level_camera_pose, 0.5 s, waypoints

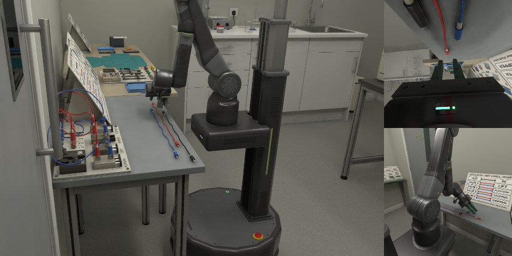R -155 537 1692, -21 62 76, -96 0 -27, 23. Base. Camera 590, 1 38 93, 100 -4 0
R461634673479562576404500473023 B500500500

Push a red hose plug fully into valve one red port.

R460644680479562576404500473023
